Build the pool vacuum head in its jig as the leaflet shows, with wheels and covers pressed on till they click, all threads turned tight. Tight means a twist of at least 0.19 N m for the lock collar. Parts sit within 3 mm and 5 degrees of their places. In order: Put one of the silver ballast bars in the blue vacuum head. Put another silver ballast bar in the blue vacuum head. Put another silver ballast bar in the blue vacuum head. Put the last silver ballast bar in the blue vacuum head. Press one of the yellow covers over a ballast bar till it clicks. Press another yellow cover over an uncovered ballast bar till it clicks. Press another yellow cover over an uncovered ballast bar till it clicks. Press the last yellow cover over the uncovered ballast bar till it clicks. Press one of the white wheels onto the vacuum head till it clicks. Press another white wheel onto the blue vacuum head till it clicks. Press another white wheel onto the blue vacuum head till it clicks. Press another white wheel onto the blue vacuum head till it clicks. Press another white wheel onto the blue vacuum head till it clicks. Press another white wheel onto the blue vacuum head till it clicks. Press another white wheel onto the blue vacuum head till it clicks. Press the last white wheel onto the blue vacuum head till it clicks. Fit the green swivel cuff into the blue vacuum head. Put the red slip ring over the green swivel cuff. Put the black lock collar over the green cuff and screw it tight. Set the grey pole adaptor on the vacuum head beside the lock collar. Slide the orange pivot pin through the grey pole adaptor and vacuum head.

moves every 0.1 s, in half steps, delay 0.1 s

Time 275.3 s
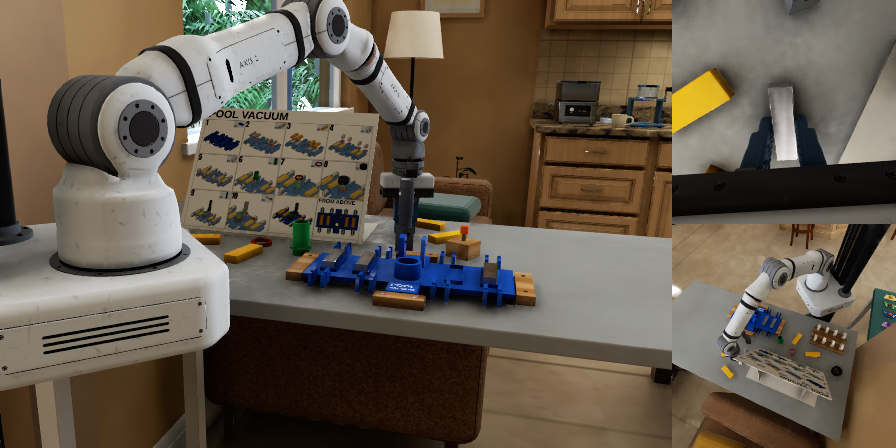C514 R538586570500600500400500492021e489482504

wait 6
R498498499
hold
hold
hold
R501484498
R504468493
R515440479502504501500
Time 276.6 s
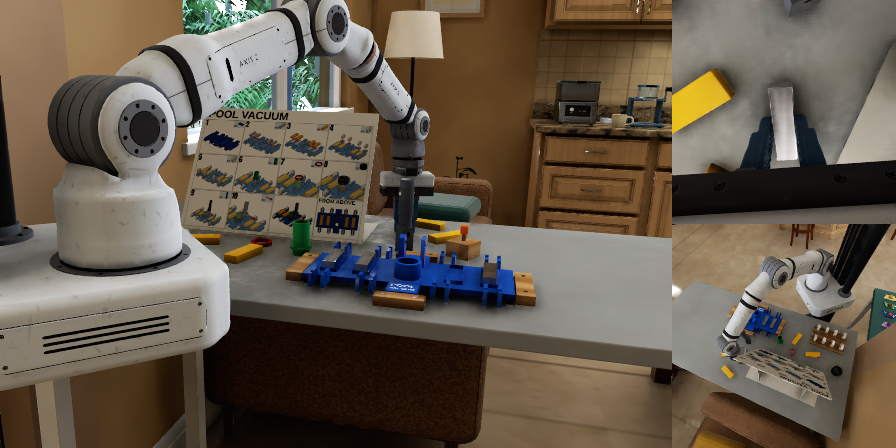C514 R538584569500600500400500492021e489482504

R525416461502508501500
R534408446500510500500
R537420434497512501500
R541448419499512502500
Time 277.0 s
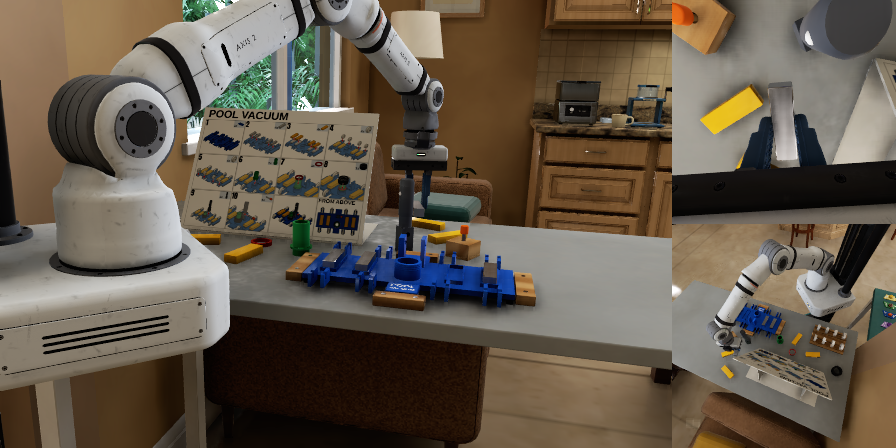C514 R545566559500600500400500499021e490467495

R542472404500512500500
R539488395500510500500
R532496394498510499500
R522506392498512499500
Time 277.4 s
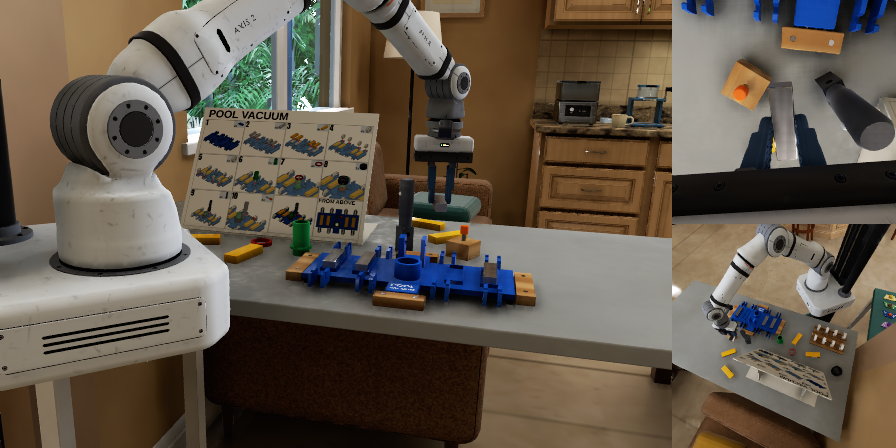C514 R553563540500600501400499506021e493460486

R513514392500512500500
R504520391499512502500
R498524392499510502500
R493526394500510500500
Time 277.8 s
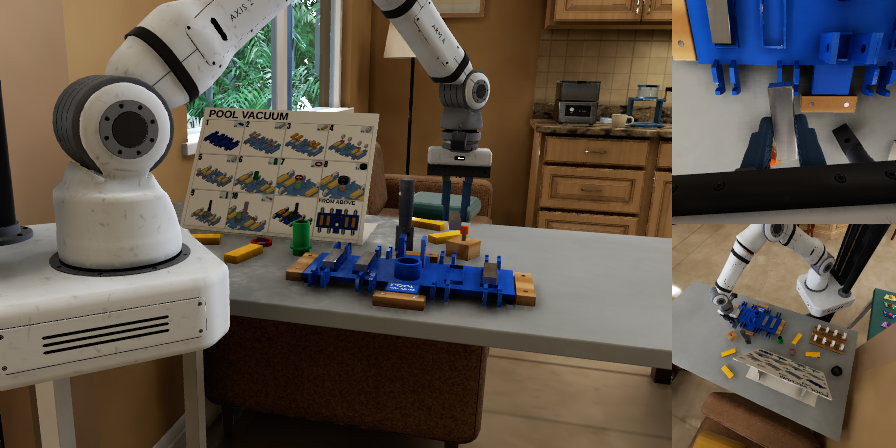C514 R555567517499600500401499515021e495452474

R488528395498512499500
R484532405498510499500
R484536421500508500500
R488534453
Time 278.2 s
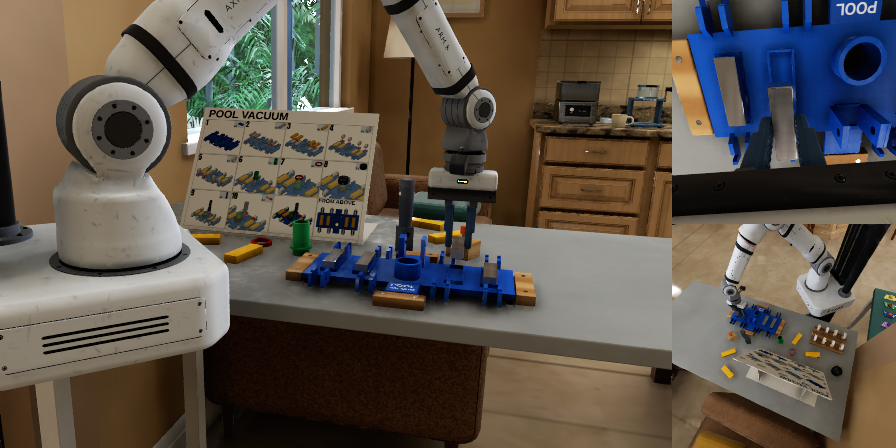C514 R553574496500600500403500522021e496448465

R494526483
R497514498
R500502500
hold
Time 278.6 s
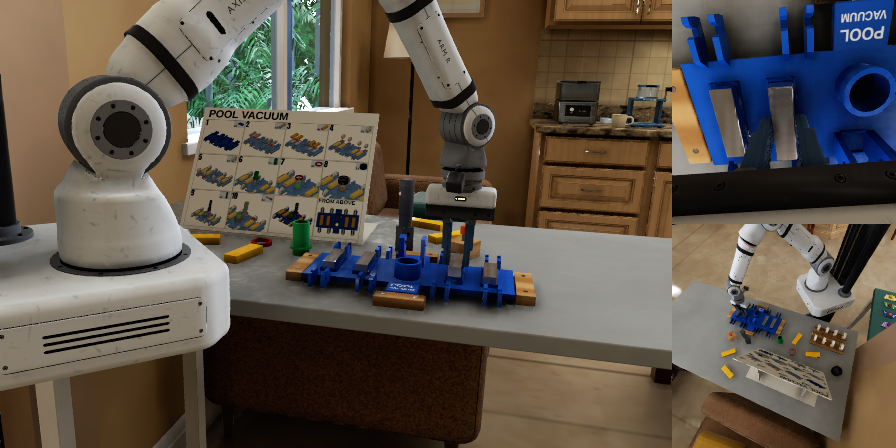C514 R552579492499600500403499524021e499449463

hold
hold
R500502500
R501506503
R501508503
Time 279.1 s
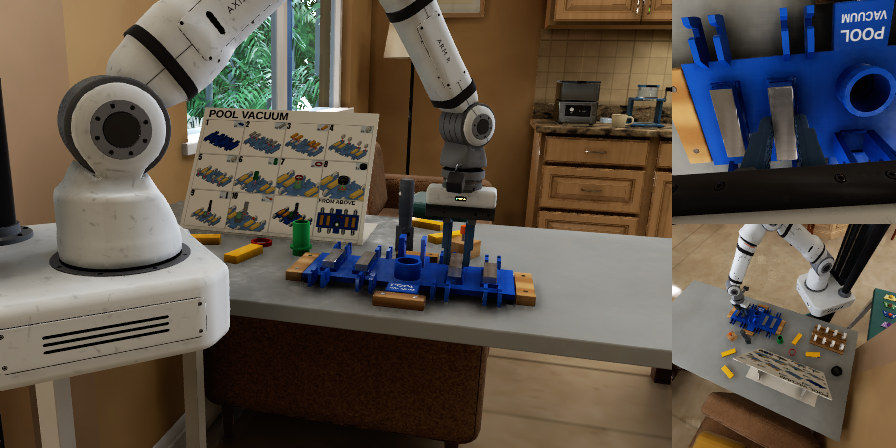C514 R552579492500600500403499524021e499449463

R499508502
R498508499
R498508499
hold
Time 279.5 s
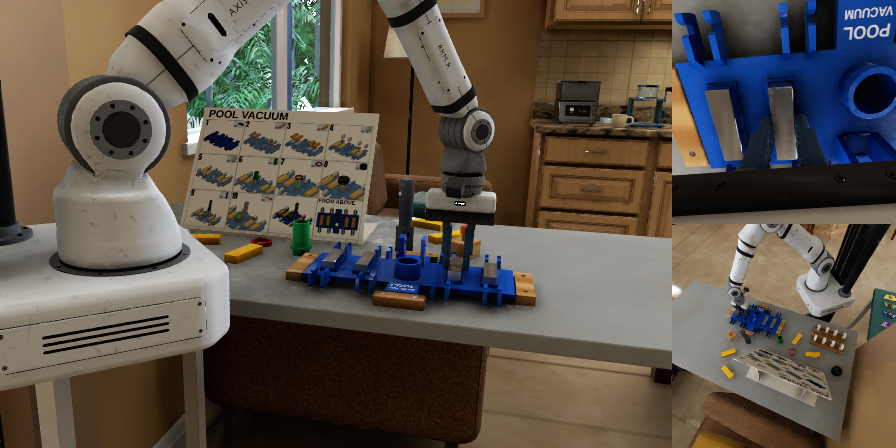C514 R552581492500600500403499524021e500450464

R500500500
hold
hold
R500500500500502500510
hold
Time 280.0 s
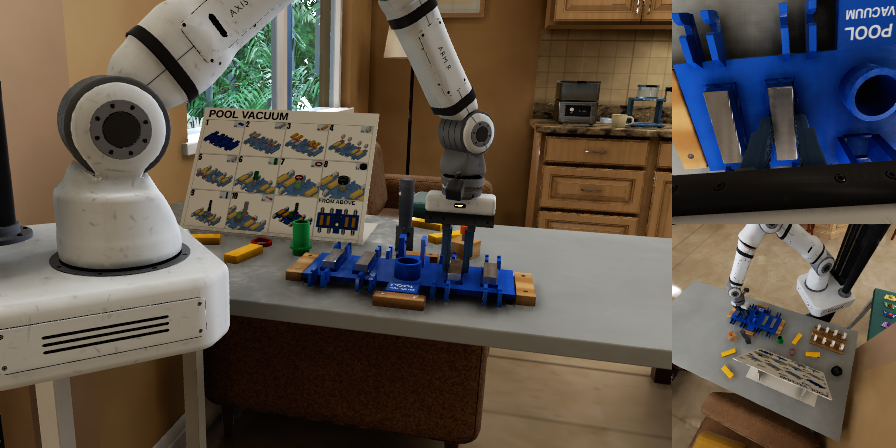C514 R552582492499600500403499524021e500450464

hold
hold
hold
hold
R495480501500496500500
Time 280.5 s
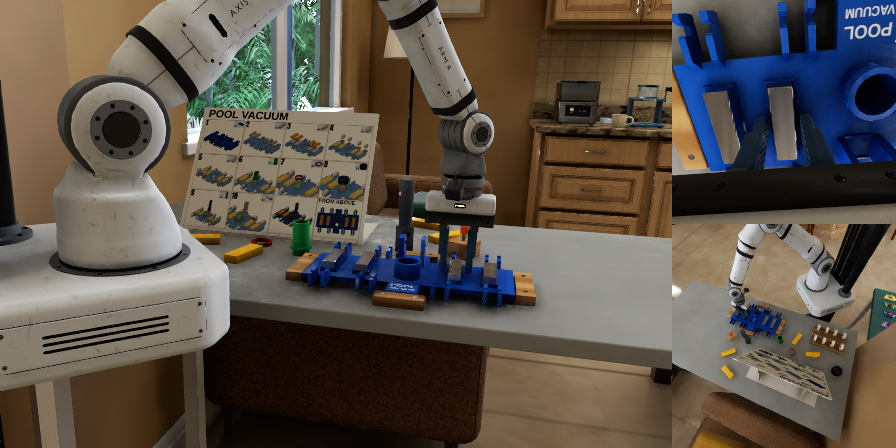C514 R552582492499600500403499524031e500451464

R488456505500492500520
R469438514500480500500
R448434525500468500500
R431446534500462500500
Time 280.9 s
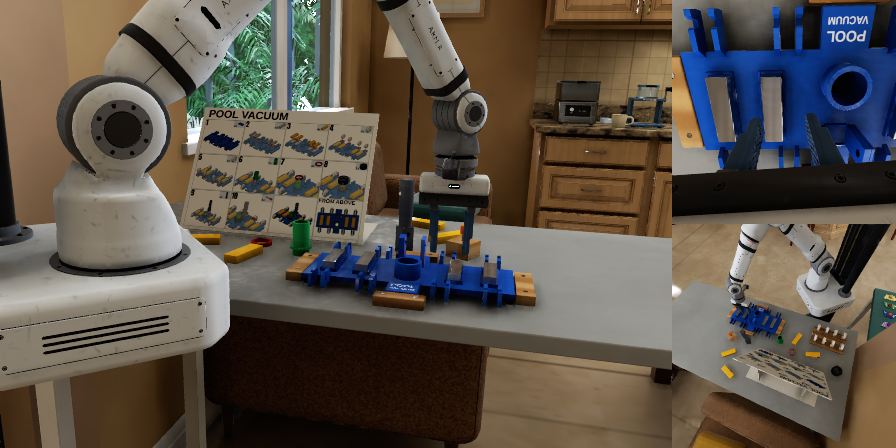C514 R545570495500600500401500510051e492443463

R423466536500462500500
R418482537499462502500
R413492542499462502500
R410496542500462500500
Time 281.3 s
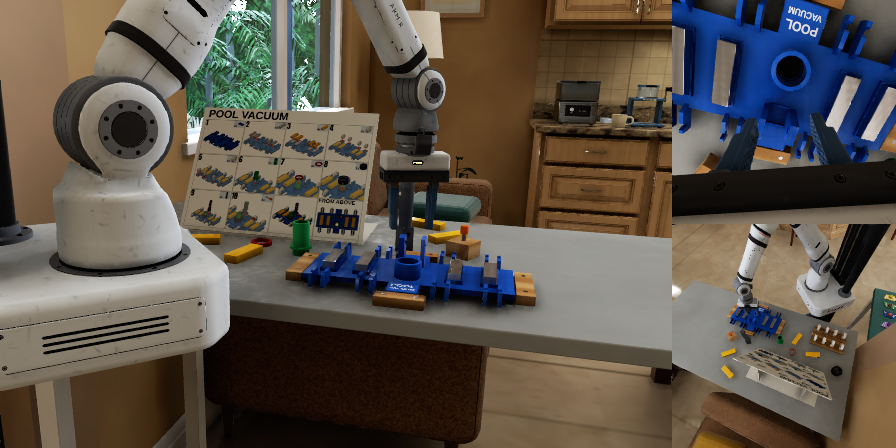C514 R531565502500600500401500486051e483437464

R410498542500462500500
R410498542502462501500
R410500542502462501500
R409500544500462500500
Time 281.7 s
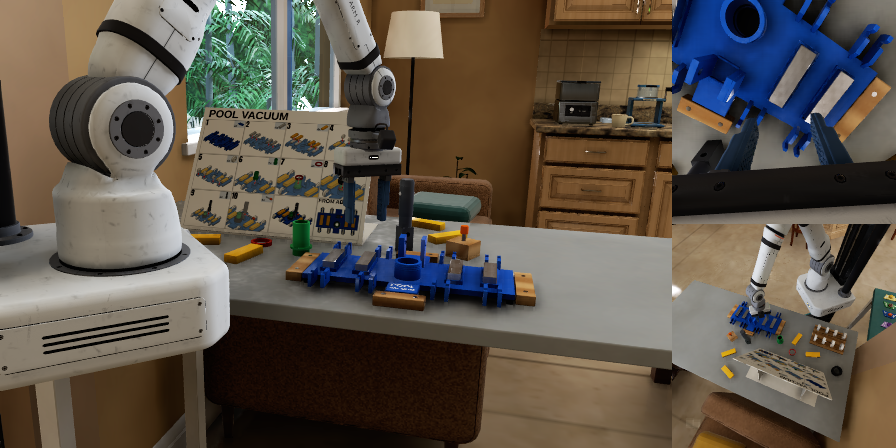C514 R509565512500600500411500455051e470433469

R407500543499460502500
R410500542501460503500
R410500542502462501500
R410500542502462501500
